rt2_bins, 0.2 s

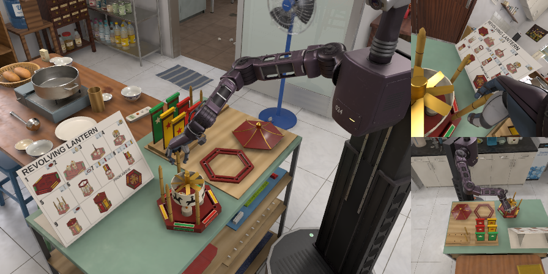R 597 -256 152, 3 8 -100, 91 -42 -1, 29, tips 13 19 105, 20 61 106, 6 60 105, -8 34 55, -18 33 50. Base. Camera 894 700 1049, -30 -72 -62, -92 39 0

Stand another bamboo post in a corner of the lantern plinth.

0 128 128 142 128 128 128 161 128 128 128 128 128 128 128 128 128 128 128 128 128 128 128 128 128 128
